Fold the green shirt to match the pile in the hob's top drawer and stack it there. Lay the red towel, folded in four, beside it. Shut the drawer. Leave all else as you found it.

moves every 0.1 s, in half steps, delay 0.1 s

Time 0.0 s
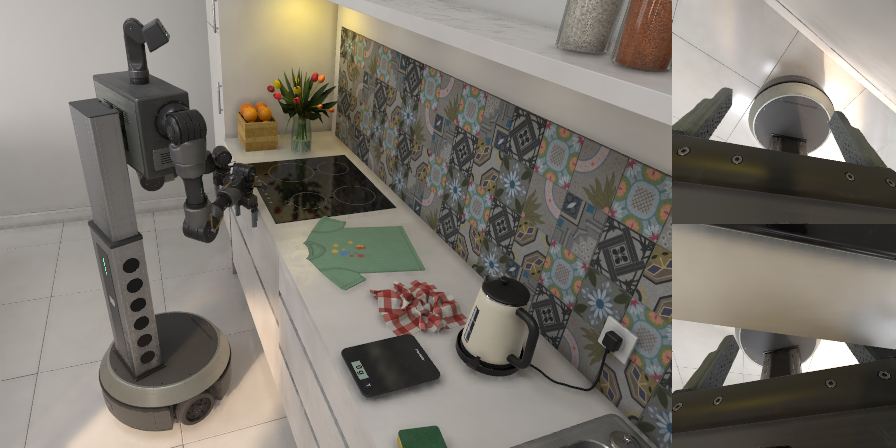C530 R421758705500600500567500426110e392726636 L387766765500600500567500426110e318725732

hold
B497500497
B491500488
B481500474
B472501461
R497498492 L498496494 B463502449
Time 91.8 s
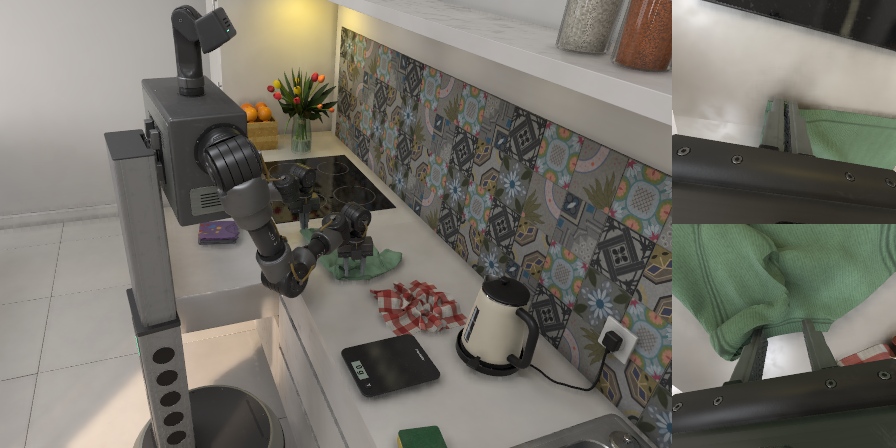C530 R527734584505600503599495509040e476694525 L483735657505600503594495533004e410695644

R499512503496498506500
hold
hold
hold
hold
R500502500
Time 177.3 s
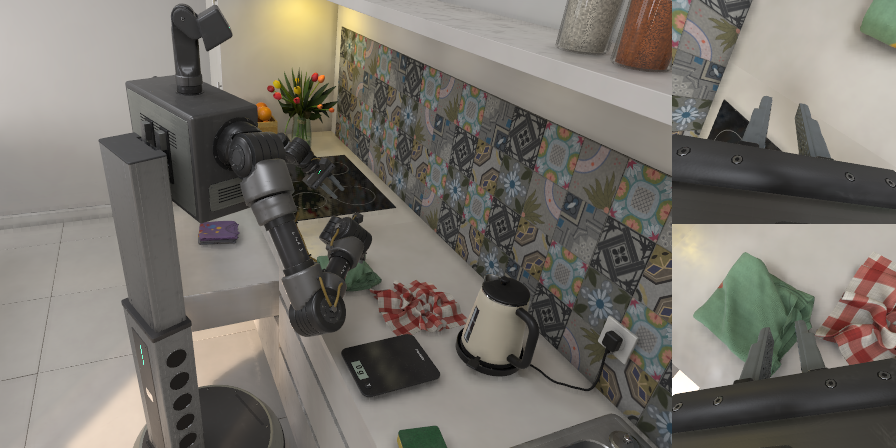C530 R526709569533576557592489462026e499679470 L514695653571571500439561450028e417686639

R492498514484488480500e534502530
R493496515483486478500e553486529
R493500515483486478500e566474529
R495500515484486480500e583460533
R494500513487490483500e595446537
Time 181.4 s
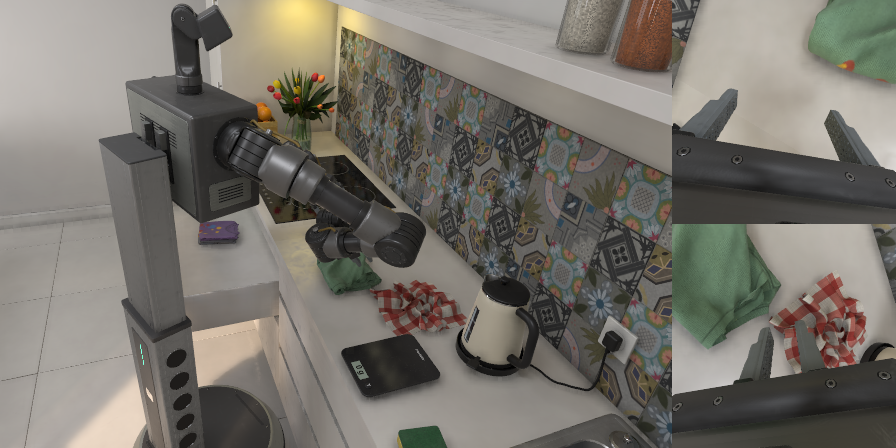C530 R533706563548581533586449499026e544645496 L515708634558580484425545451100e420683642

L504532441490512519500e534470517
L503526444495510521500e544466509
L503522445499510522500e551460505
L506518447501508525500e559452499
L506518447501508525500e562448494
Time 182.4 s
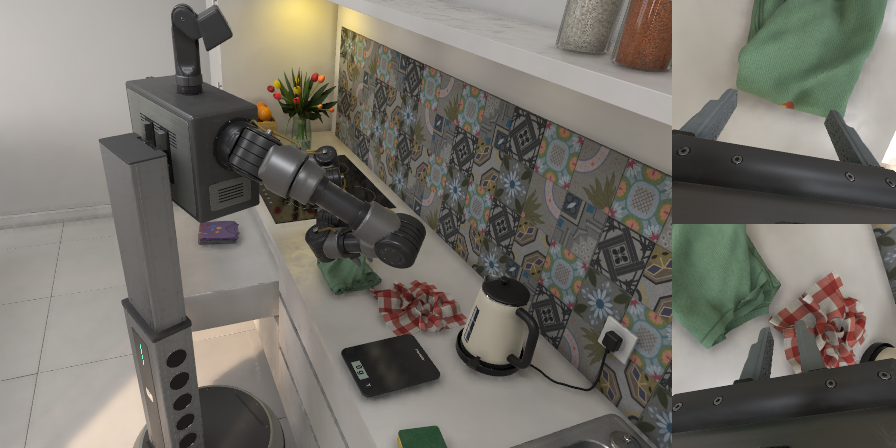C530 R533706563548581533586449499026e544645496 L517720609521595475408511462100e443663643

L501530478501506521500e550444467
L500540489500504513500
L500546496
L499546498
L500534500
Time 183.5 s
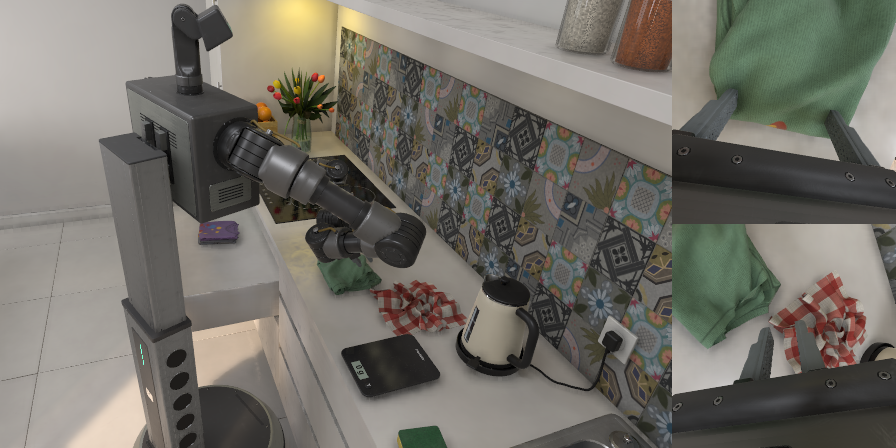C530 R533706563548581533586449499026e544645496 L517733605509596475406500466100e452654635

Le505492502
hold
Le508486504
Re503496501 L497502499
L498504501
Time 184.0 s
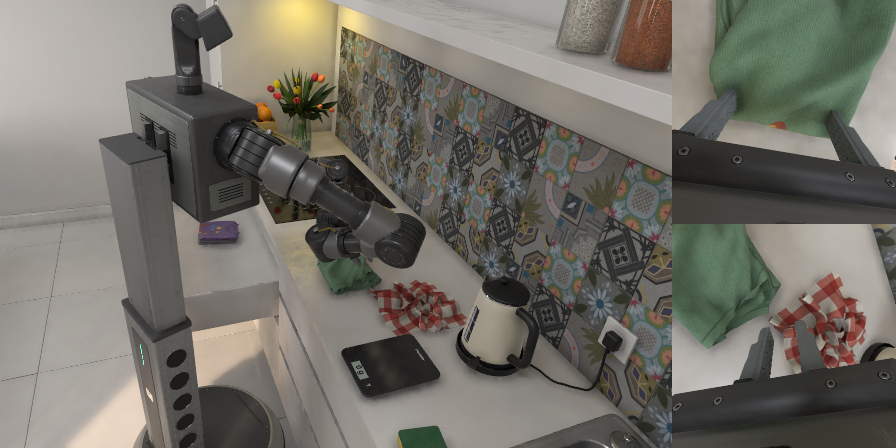C530 R533706563548581533586449499026e544645496 L517733605509597476406500466100e453653635

L498510501501500502500
L500510500
L499510498
L499512498
L500512500
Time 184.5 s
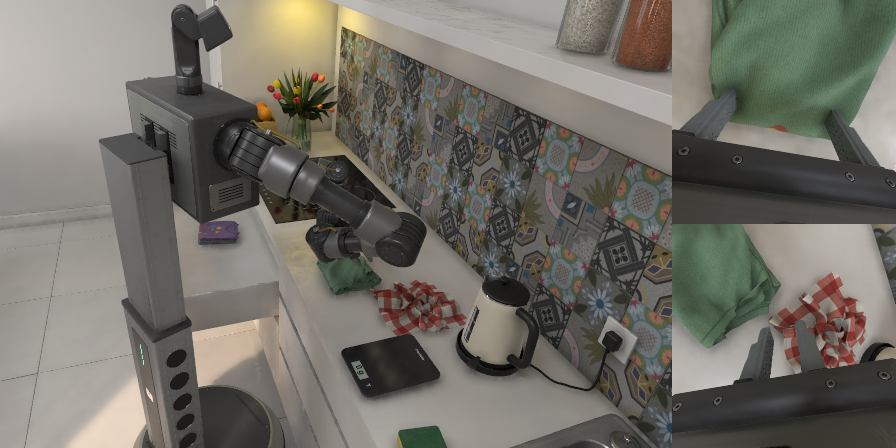C530 R533706563548581533586449499026e544645496 L517735605509597476406500466100e453652634

L498510501
L498510501
hold
L500500500
hold
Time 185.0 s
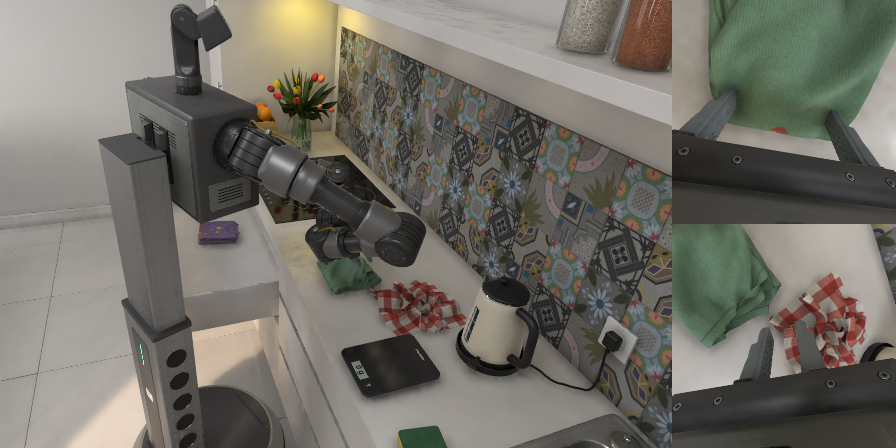C530 R533706563548581533586449499026e544645496 L517735605509597476406500466100e454652633

hold
hold
hold
hold
L500482500499496498500
L499460503501490497500
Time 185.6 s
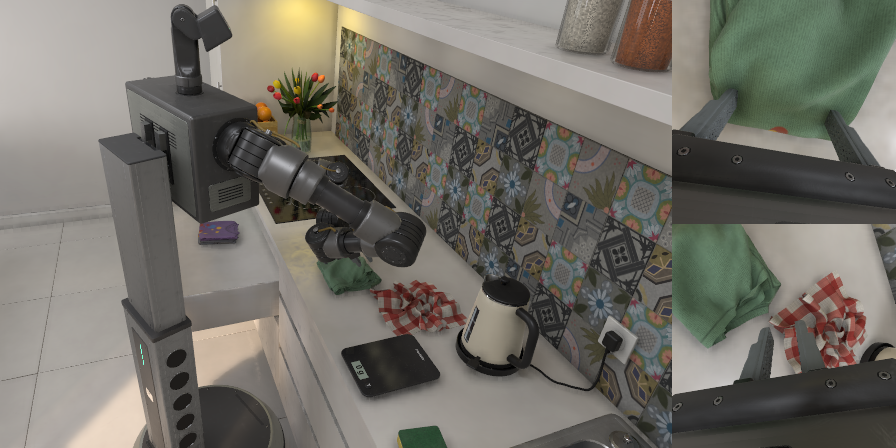C530 R533706563548581533586449499026e544645496 L517735605508597476406500466100e454652634

L500444504501482497500
L500442506503476497500
L498458507501470497500e488500532
L500474506501466497460e491498529
L499488509502466499460e494496524
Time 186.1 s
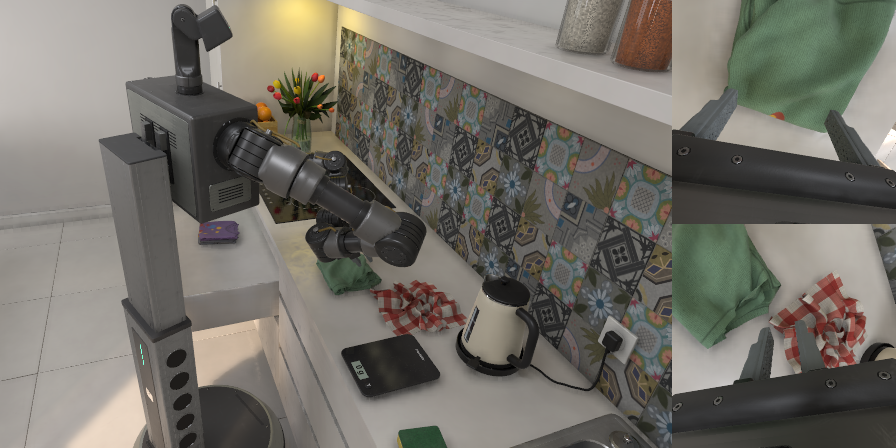C530 R533706563548581533586449499026e544645496 L517724606515597479413503452100e450654641

L500490506502466499460e495496517
L499492509502466499460e497492516
L501492508502464499472e499492513
L499494509502466499500e502490512
L499496509502466499500e503490509
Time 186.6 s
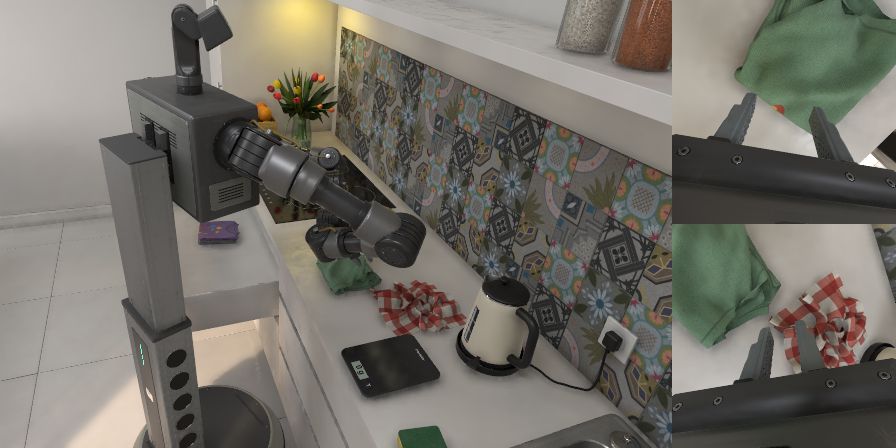C530 R533706563548581533586449499026e544645496 L517722608521597486431504428055e449653646

L501496508502466499500e505488507
L500498506502466499500e507488502
L502498506503466501500
L500500504501466502500
L501500502499464503500e507494491
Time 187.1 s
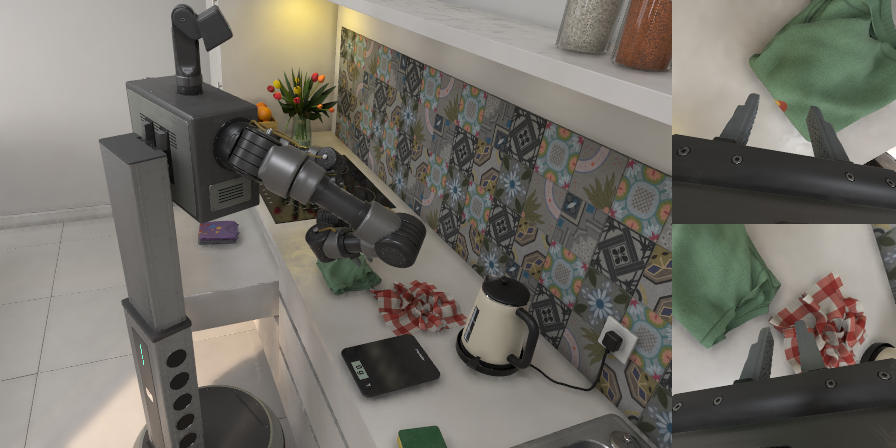C530 R533706563548581533586449499026e544645496 L517721610524597494454506411055e450650647

L499502503497464503500
L501502502497466503500e508490493
L499504503497466503500
L501502502499466503500
L501504502499466503500
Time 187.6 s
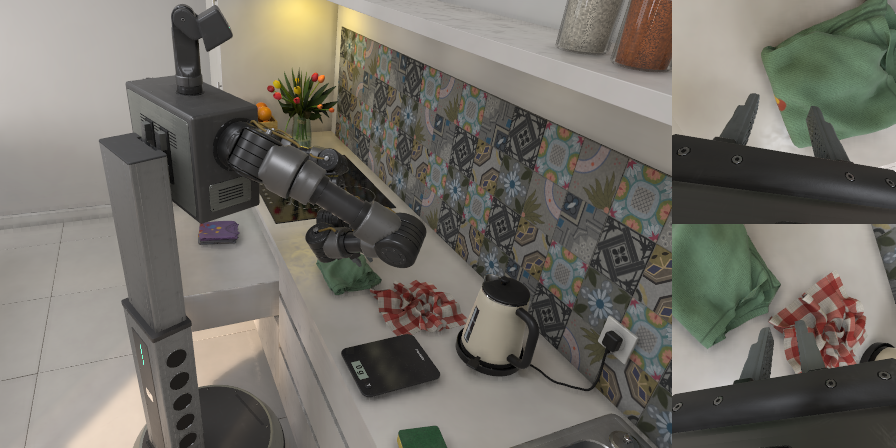C530 R533706563548581533586449499026e544645496 L517721610522597499482503402055e452649645

L501504502497466503500
L499506503497466503500
L499506503497466503500
L498508501499466503500
L500508500496468501500
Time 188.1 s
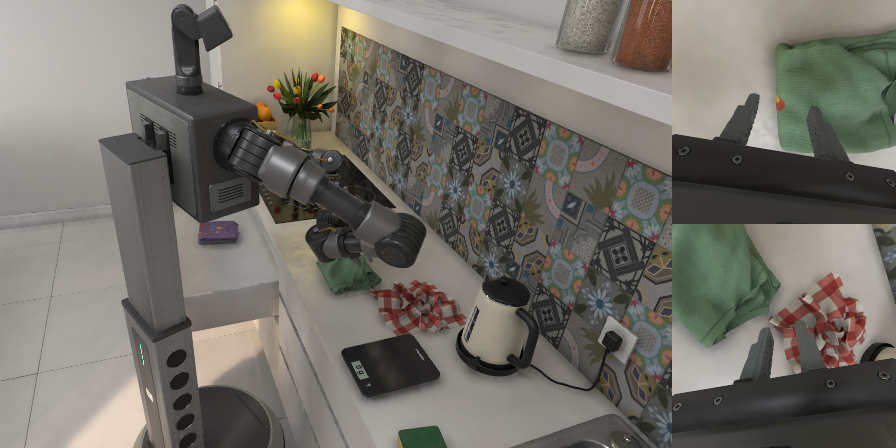C530 R533706563548581533586449499026e544645496 L517723611519598503511501401055e453650641

L500508500498470501500
L499508503499478503500
L498506501499484503500
L500502500
hold
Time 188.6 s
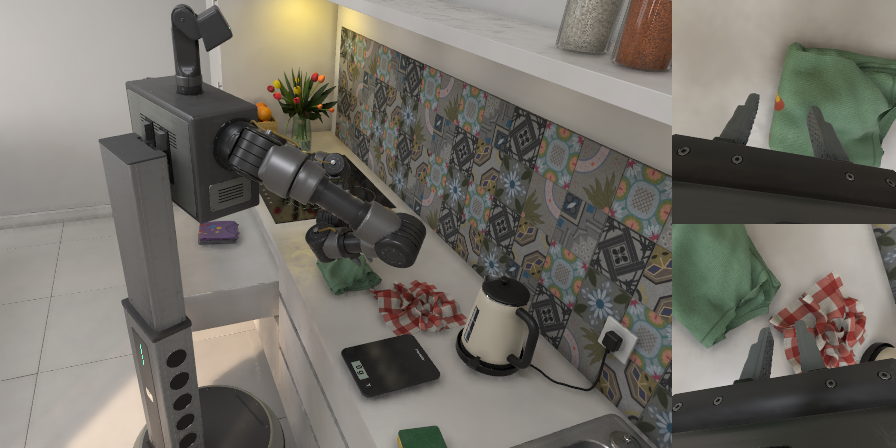C530 R533706563548581533586449499026e544645496 L517725611516598506532500405055e454651637

hold
hold
L502508495500500500491
L503516490
L503526486
L504530488
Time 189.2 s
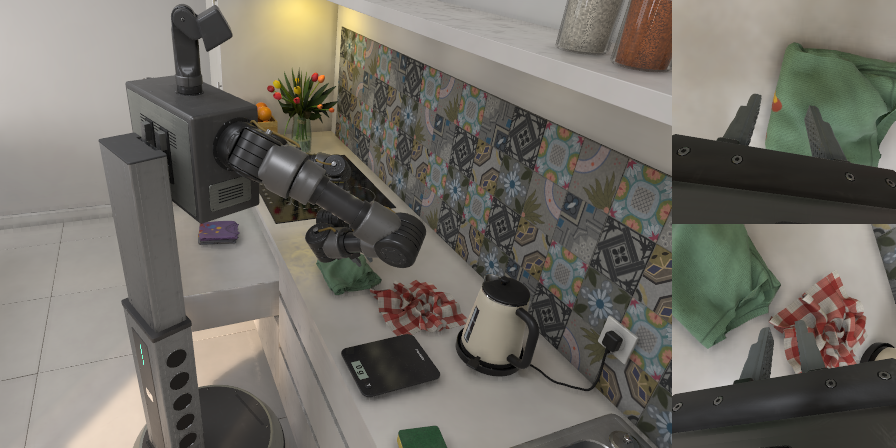C530 R533706563548581533586449499026e544645496 L518726610516599506534500406046e454651636

L502534493
L501534497
L500530500
L500524500
hold
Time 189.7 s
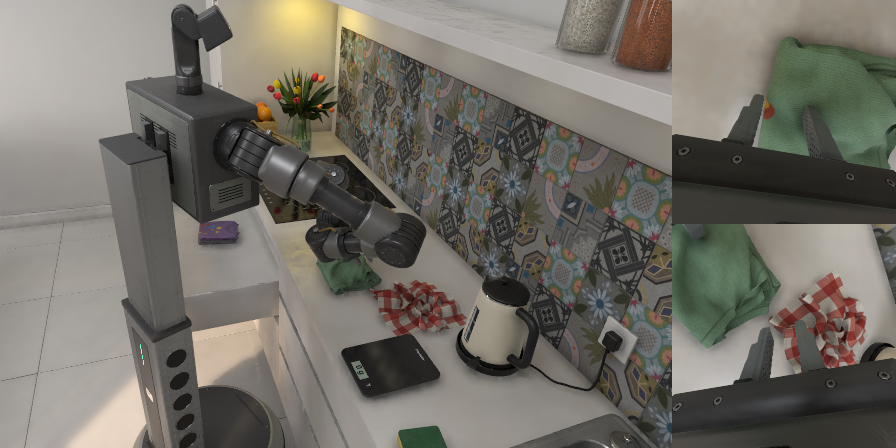C530 R533706563548581533586449499026e544645496 L518734608516599506534500406046e453653632

hold
hold
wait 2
L501502502
L500504500
L500506500
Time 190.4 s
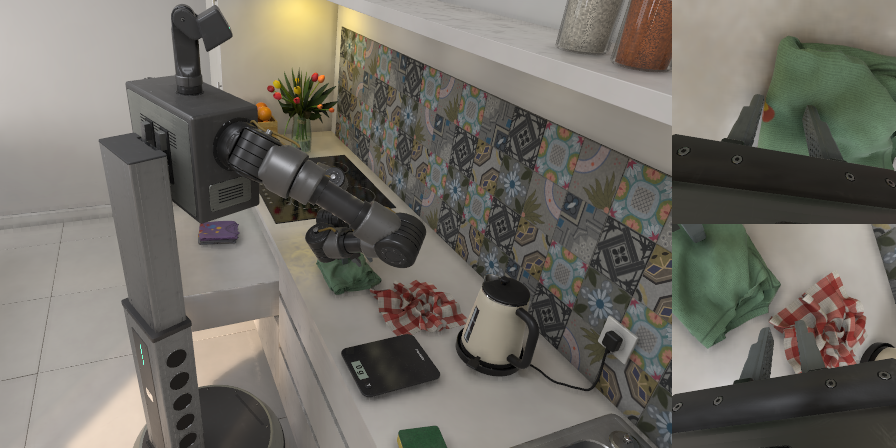C530 R533706563548581533586449499026e544645496 L518735608516599506534500406046e453654632

L498506501502498499500
L499508503
hold
L498508501
hold
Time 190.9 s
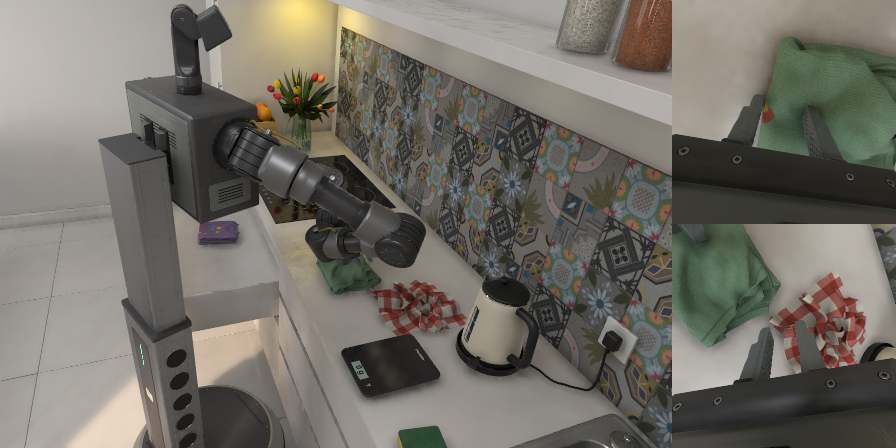C530 R533706563548581533586449499026e544645496 L518736608517598506535500406046e453654632

hold
hold
L499508503501500502490
L499506503
hold
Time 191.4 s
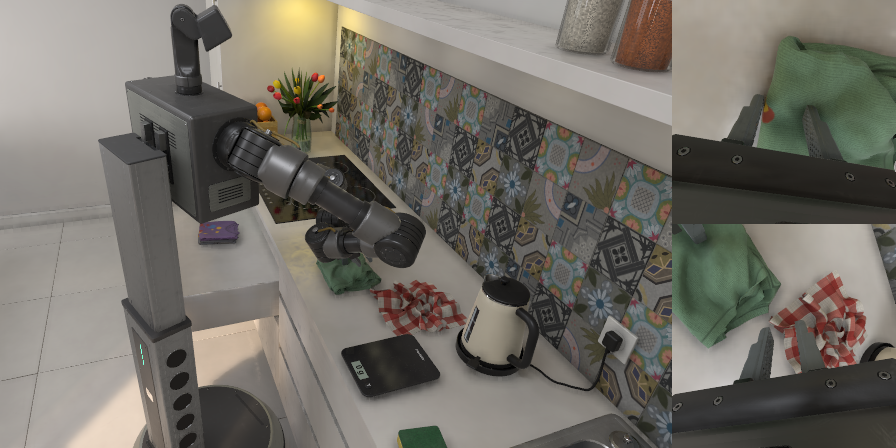C530 R533706563548581533586449499026e544645496 L518736608517598505534499406045e453654632

L499506503
hold
L499506503502500499500
L499506503502500499490
hold
hold
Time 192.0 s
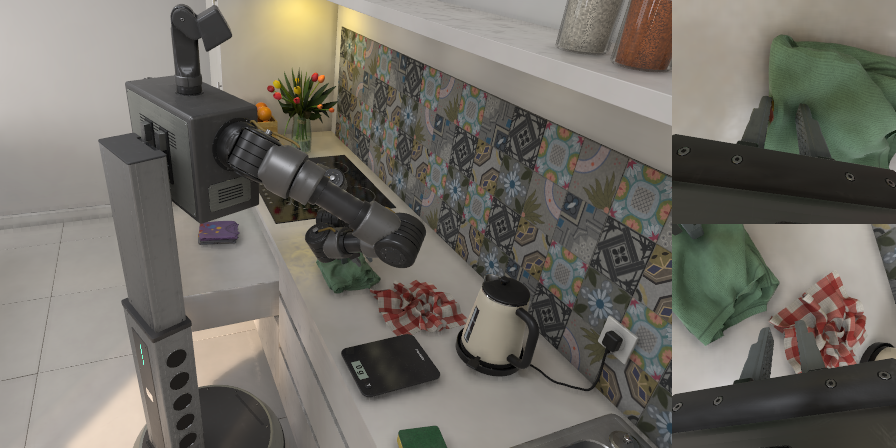C530 R533706563548581533586449499026e544645496 L519736608517598505534499406026e453655632

L497508503
L497508503501500502490
hold
hold
L500506504
L498506505503500501492
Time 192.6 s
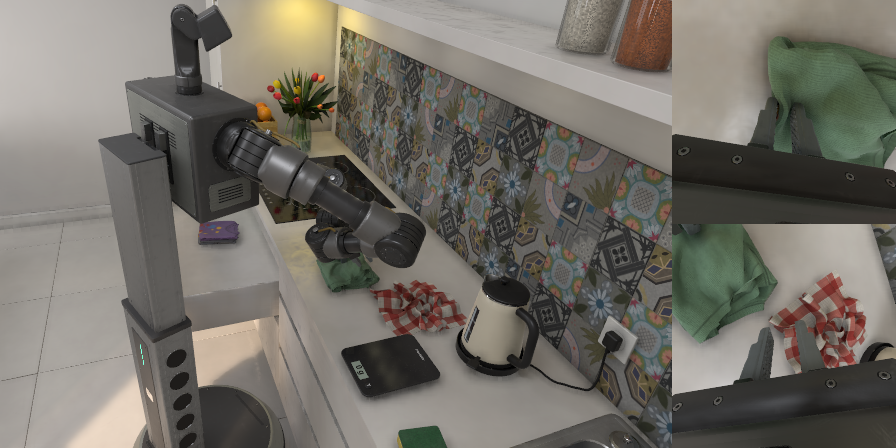C530 R533706563548581533586449499026e544645496 L519736608517598505534499406017e453654632

L497506503503500501492
L498506501503500501495
L499506503500500500495
L497506503
hold
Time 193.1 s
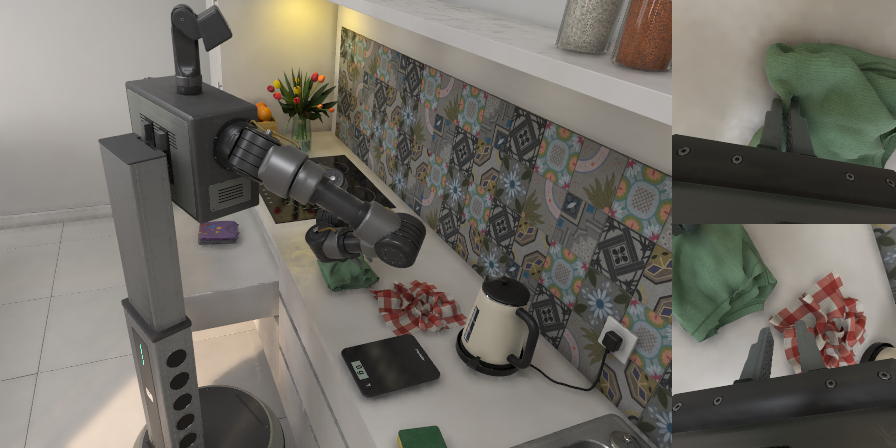C530 R533706563548581533586449499026e544645496 L519736608517598506534500406006e453654632

hold
hold
hold
L501498502501504497500
L501494504503508497500
L504486505504512492500
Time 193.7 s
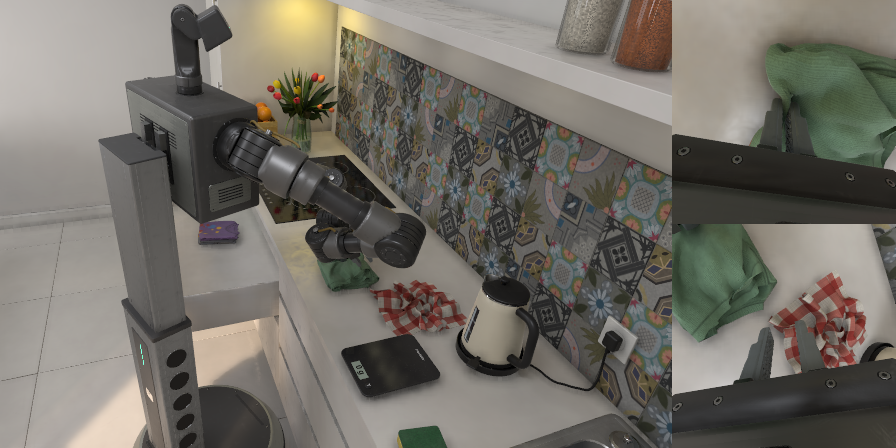C530 R533706563548581533586449499026e544645496 L519736608518598506533499406006e452655633

L504478505503516490500
L507472506502518489500
L508470505502518489500
L508470505502518489500
L508470505502518489500
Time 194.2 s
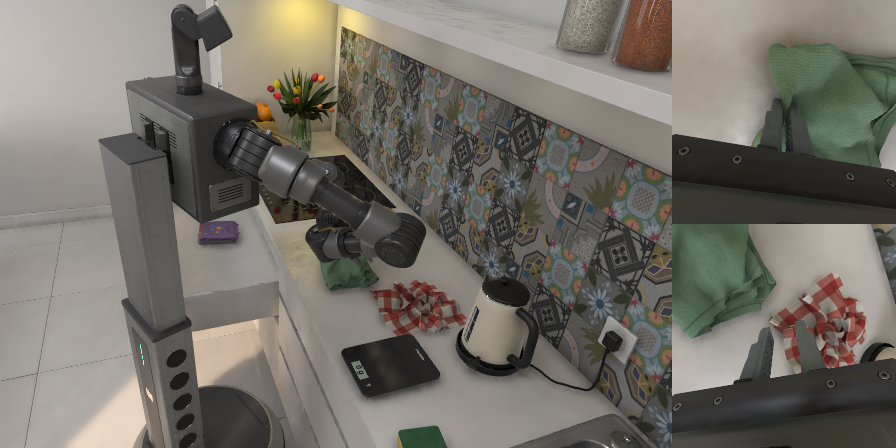C530 R533706563548581533586449499026e544645496 L520730609527596505520499402006e450655639

L508472505502518489500
L508472505502518489500
L510472505502518489500
L511472507502518489500
L509472507507518489500
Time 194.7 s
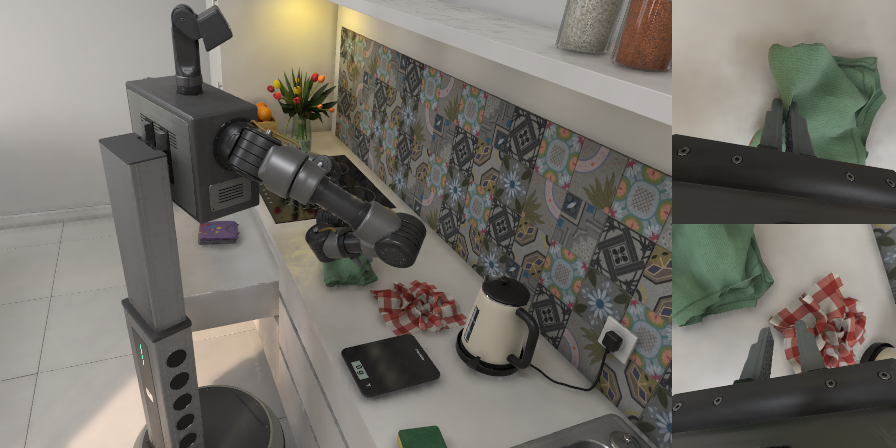C530 R533706563548581533586449499026e544645496 L523723611537593502505500400006e448654647

L510472509509516490500
L510472509512514491500
L510472511514514491500
L510472511516514490500
L511472513516512492500
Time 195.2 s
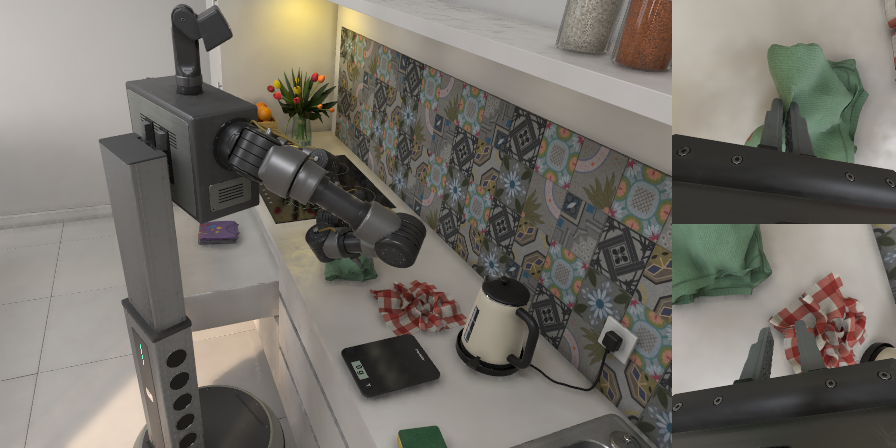C530 R533706563548581533586449499026e544645496 L525716613545589505492509401006e447651651

L511472513514512493500
L511472513514512493500e507476512
L509474514516514492500e506476515
L512472515516514492500
L512474515514514493500
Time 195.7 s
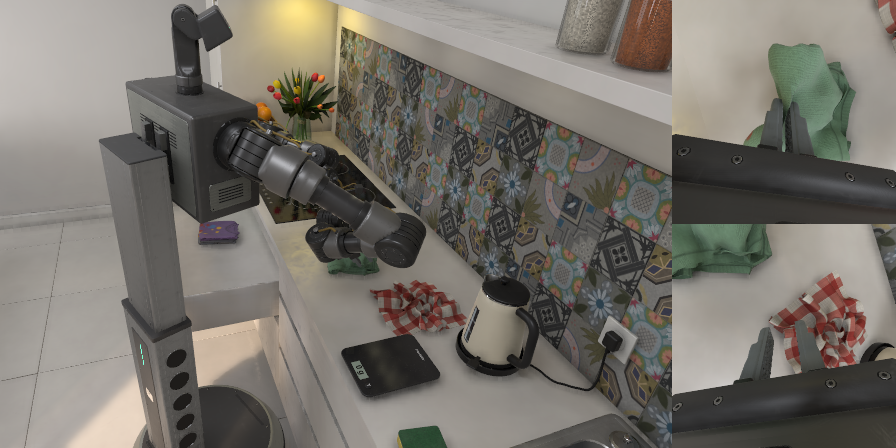C530 R533706563548581533586449499026e544645496 L528710616551585511483523404006e449646654

L512472515514512491500
L512474515516512490500
L509474514516514492500
L512472515516514492500
L510472516514514493500
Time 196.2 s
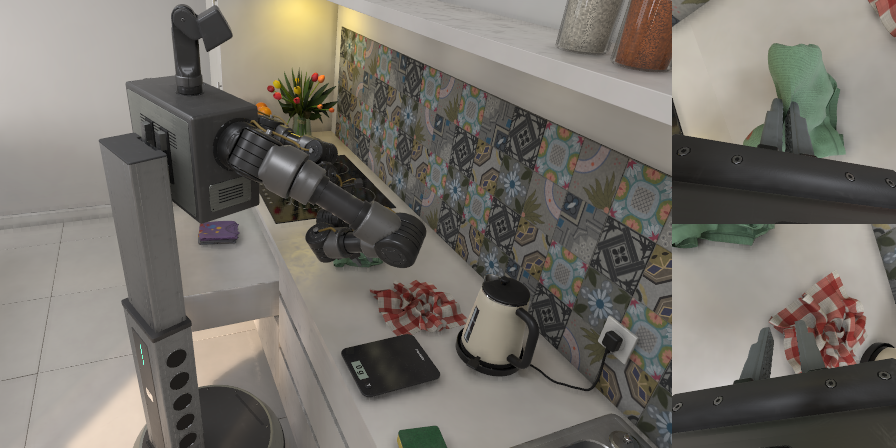C530 R533706563548581533586449499026e544645496 L531703620559580515475536410006e449642657

L510474516514512493500
L509474514516512492500
L507474514518510496500
L505474519519508499500
L503476520520506503500
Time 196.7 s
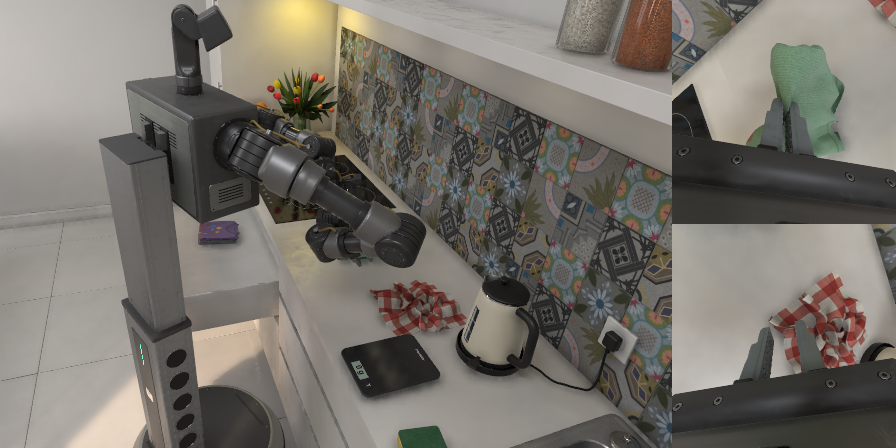C530 R533706563548581533586449499026e544645496 L533697624564574520468549419005e450637661

L501476521521506505500e516470492
L501476521521506505500
L499476526520506503500
L497478527520506503500
L496476529520508503500
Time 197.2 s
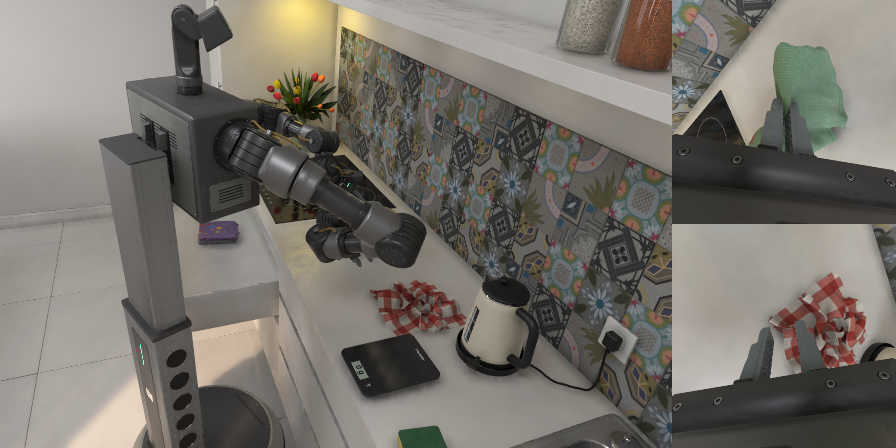C530 R533706563548581533586449499026e544645496 L533691629563572529463561430005e452631660

L496474529522508502500
L494476530522506502500
L494476530520506503500
L493476533520506503500
L492476535520506503500
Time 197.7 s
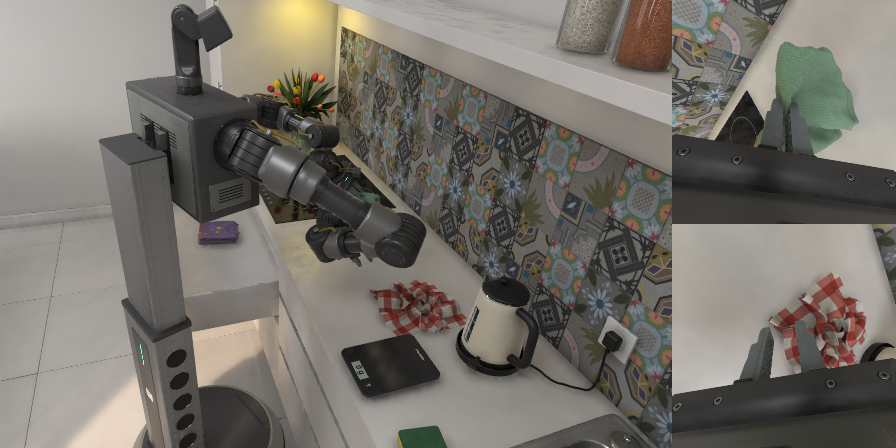C530 R533706563548581533586449499026e544645496 L532686636564568537457571444005e453626661

L491478533520506503500
L490480531518506504500
L493482528518506502500e500476506
L496484523513504501500e501474504
L495488517511502502500e506474498
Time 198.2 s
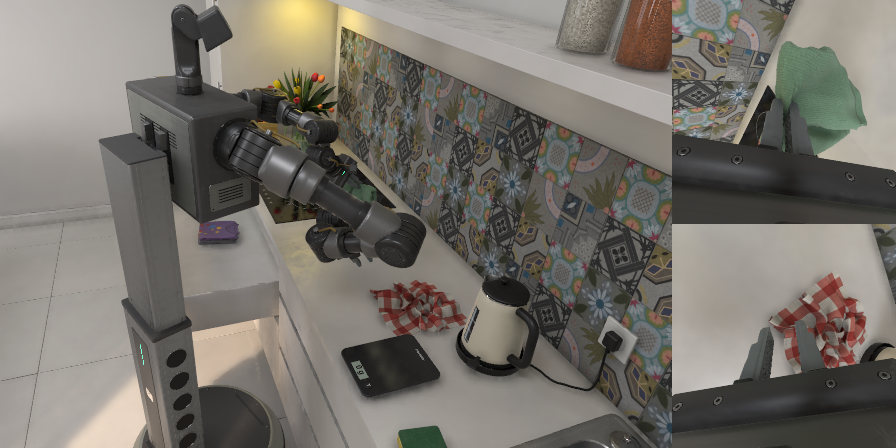C530 R533706563548581533586449499026e544645496 L530681644564563544453578458005e453621663

hold
hold
hold
hold
hold
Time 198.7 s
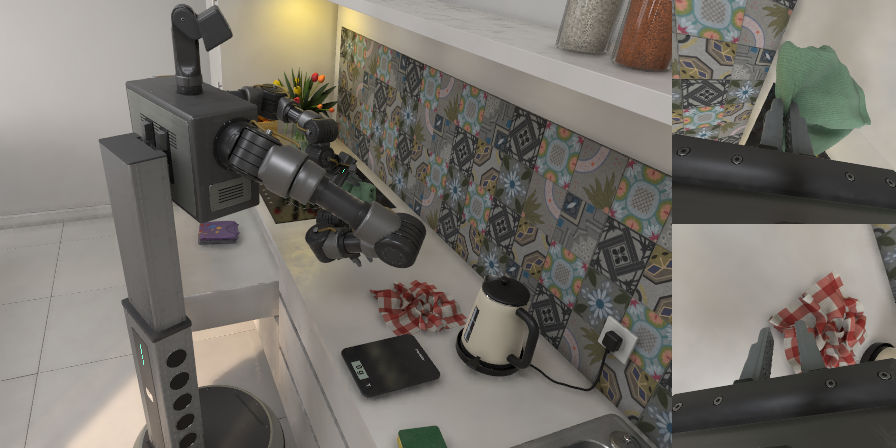C530 R533706563548581533586449499026e544645496 L530680645564562546452579461005e453618663

hold
hold
hold
hold
L498498501
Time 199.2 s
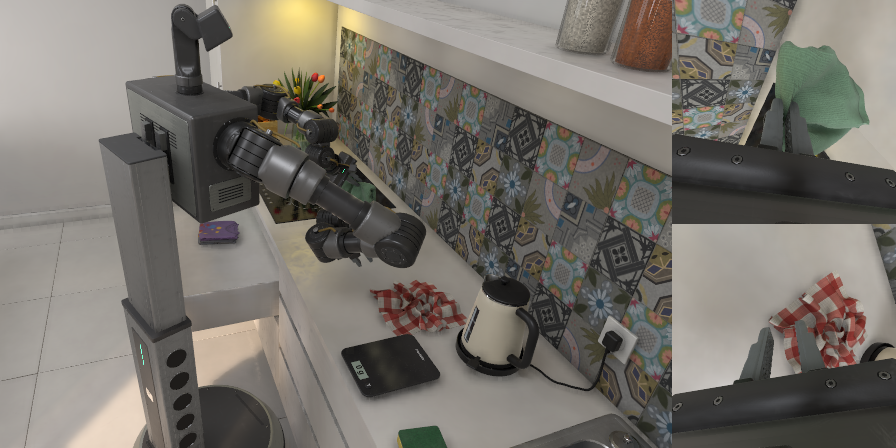C530 R533706563548581533586449499026e544645496 L530680645564562546452579461005e453618663

hold
hold
hold
B497500502
B490500505
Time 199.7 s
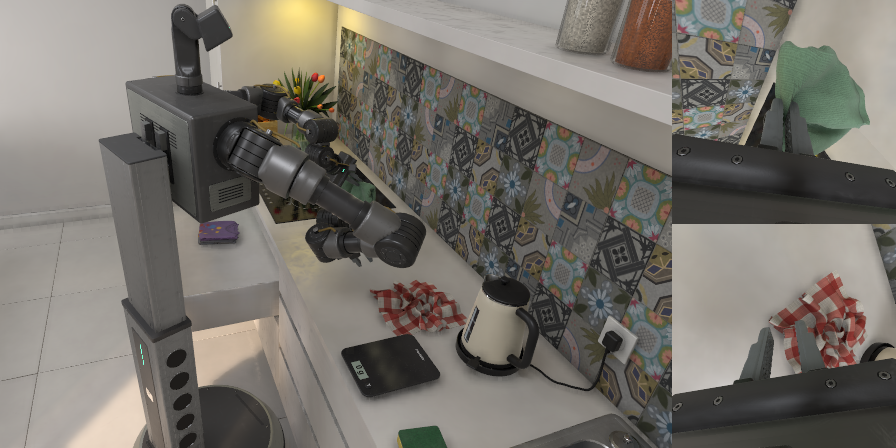C530 R533706563548581533586449499026e544645496 L530680645564562546452579461005e453618663

B481500509
B472500513
B463499518
B455499522
R496498500e498504494 L496498500 B447499525
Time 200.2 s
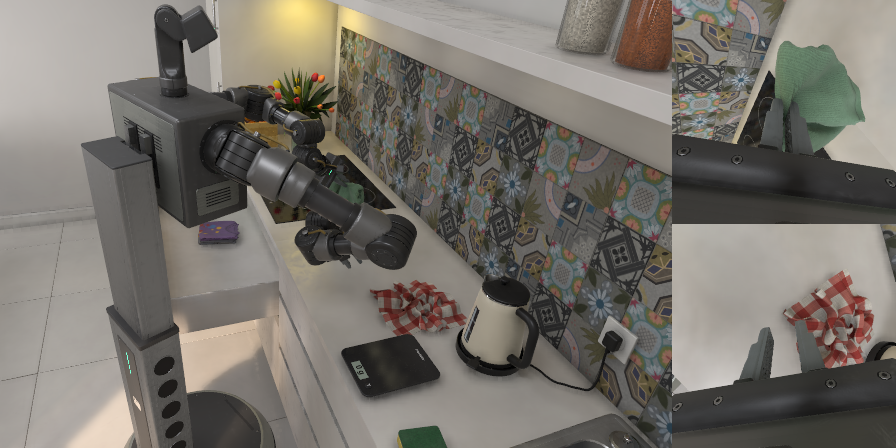C530 R523707560546581536586449503026e538645494 L516680642561562549454578459005e441618657

B442499526
B437498530
B432498533
R497498499 B429498534
B426498535
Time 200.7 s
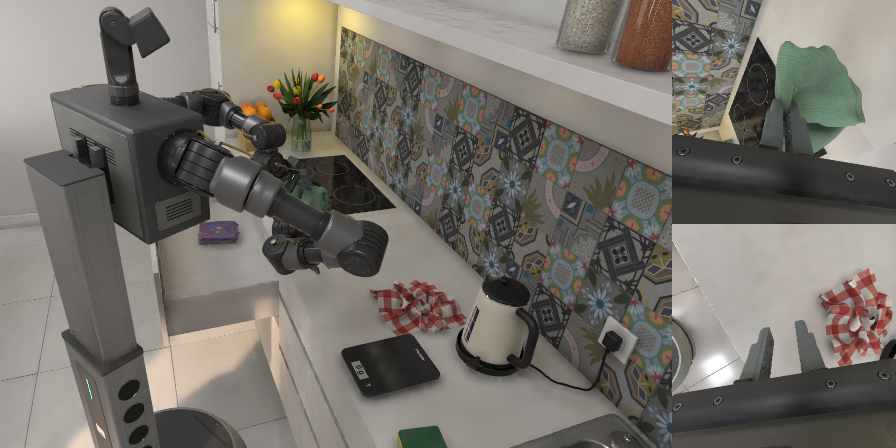C530 R499706550543581540585449512026e522646486 L484680631556562555458578454005e409618639

B425497536
B425497535
B426498534
B430498531
B432498532
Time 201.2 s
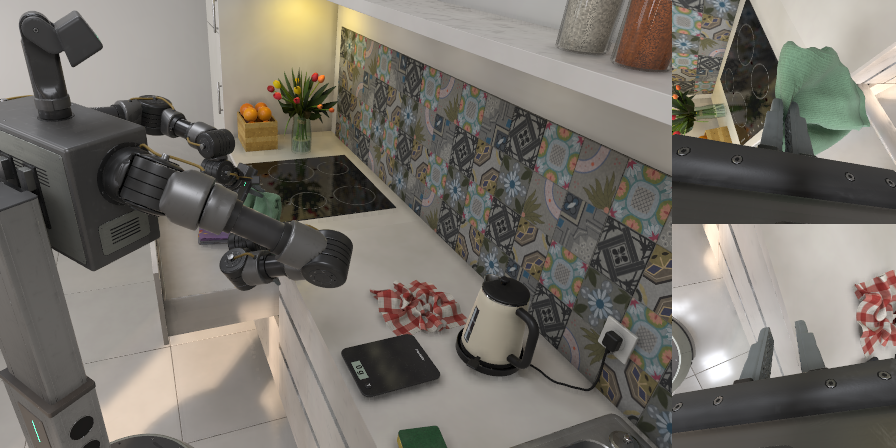C530 R472706535537581545583449522026e502646474 L446680613549562561465579449005e371618612

B438498530
B443498527
B449499524
B456499520
B464499516
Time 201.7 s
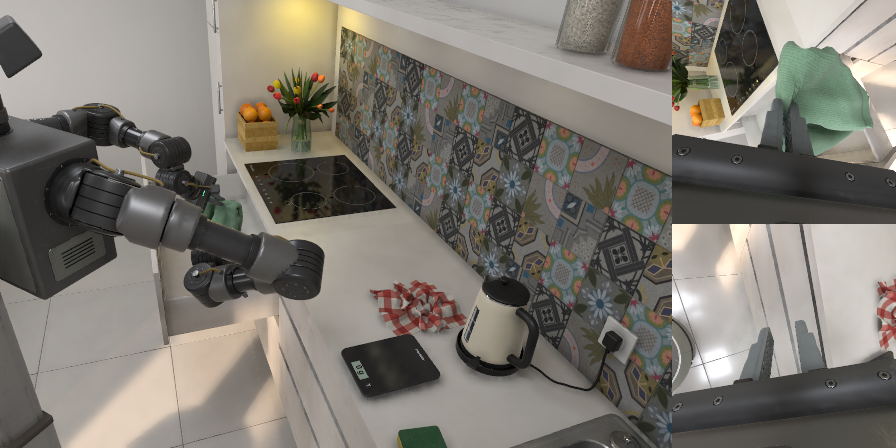C530 R452706520533581549580449530026e488646463 L419679596543562566470579446005e343618586

R502502499 L504500500 B473499513
R503502503 B482499508
B492500503
L502504506
hold
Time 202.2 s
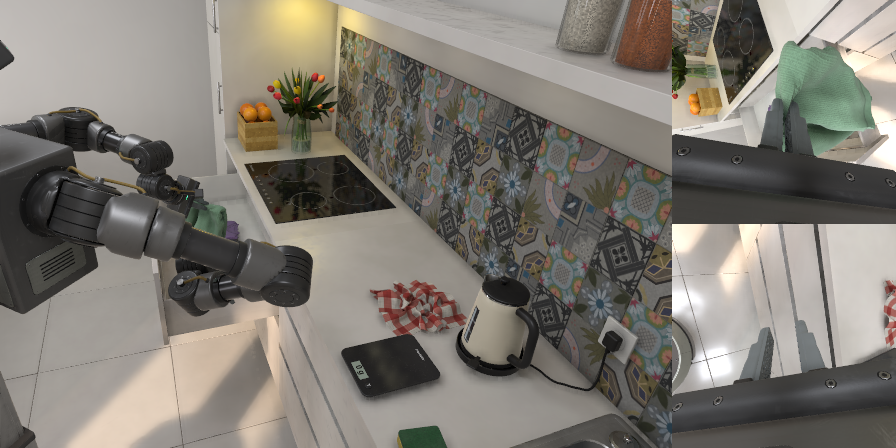C530 R446706514531581550579449533026e482646457 L410679588540562568472579445005e333618575

hold
hold
hold
hold
hold
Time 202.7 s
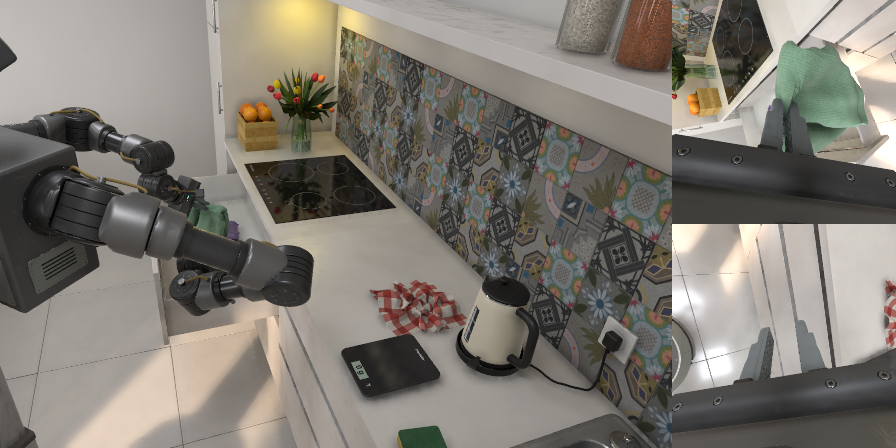C530 R446706515531581550579449533026e482646457 L410679589540562567472579445005e333618575

hold
hold
hold
hold
hold
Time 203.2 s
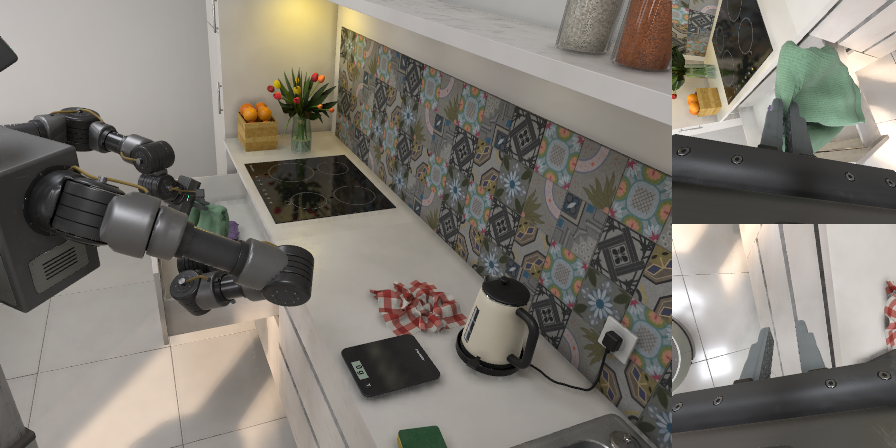C530 R446706515531581550579449533026e482646458 L410680589540562567472579445005e333618575

hold
hold
hold
hold
hold
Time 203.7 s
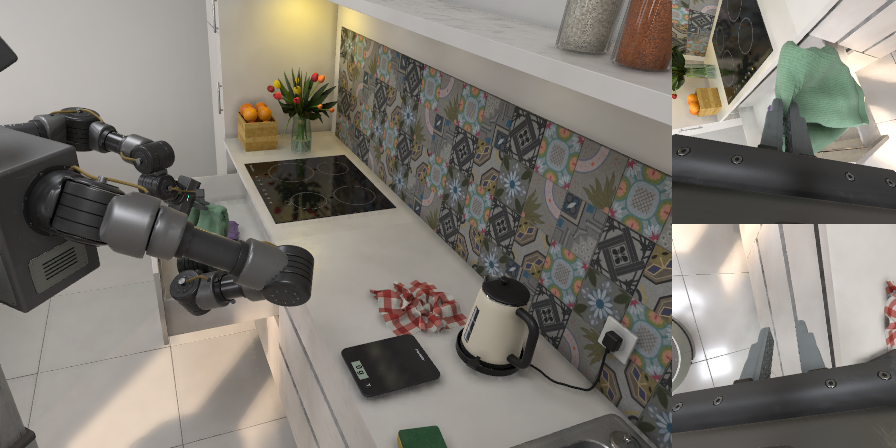C530 R446706515531581550579449533026e482646458 L410680589540562567472579445005e333618575

hold
hold
hold
hold
hold
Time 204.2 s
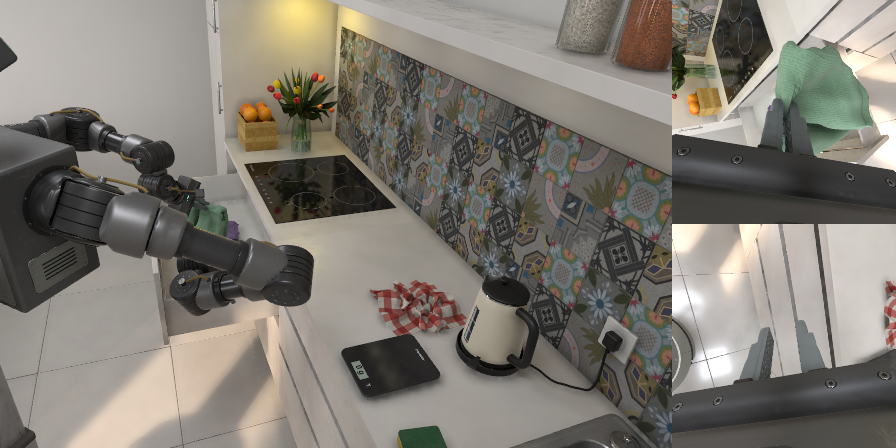C530 R446706515531581550579449533026e482646457 L410680589540562567472579445005e333618575

hold
hold
hold
hold
hold
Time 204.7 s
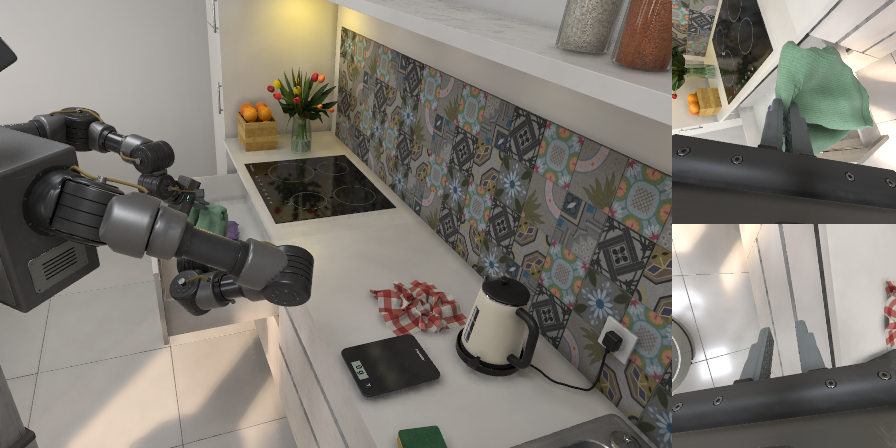C530 R446706515531581550579449533026e482646457 L410680589540562567472579445005e333618575

hold
hold
hold
hold
hold
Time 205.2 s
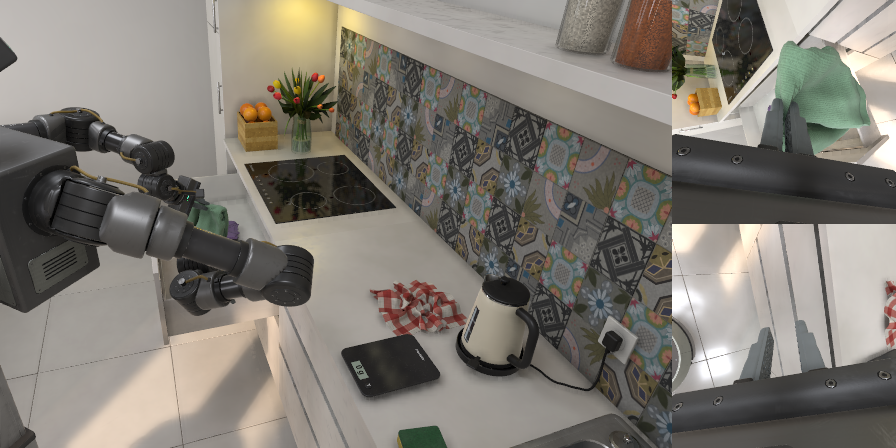C530 R446706515531581550579449533026e482646457 L410680589540562567472579445005e333618575

hold
hold
Le492528501
Le485556499
Le480574497
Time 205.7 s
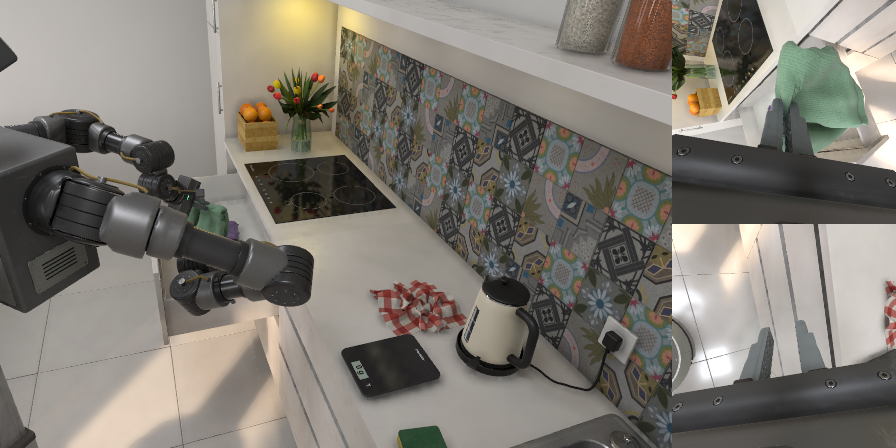C530 R446706515531581550579449533026e482646457 L410680589540562567471578445005e333619575

Le482574492
Le483572487
Le486568484
Le487564481
Le487568477
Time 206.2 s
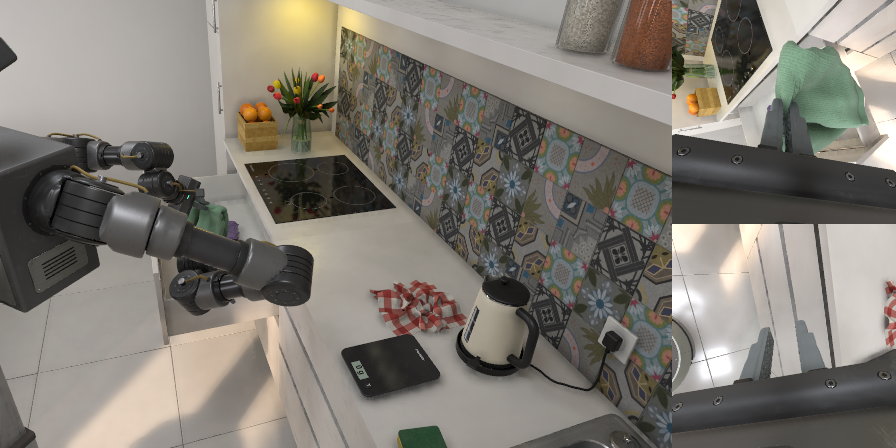C530 R446706515531581550579449533026e482646458 L410680589540562567471578445005e329636573

Le487568475
Le485562476
Le483554478
Le480546482
Le480540486
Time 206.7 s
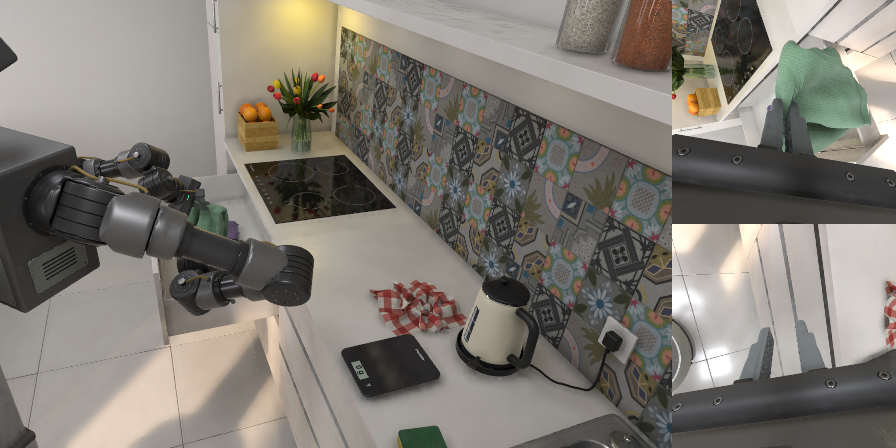C530 R446706515531581550579449533026e482646457 L410680589540562567471578445005e325651567

Le479532489
Le478528493
Le479524495
Le480520497
Le480518497
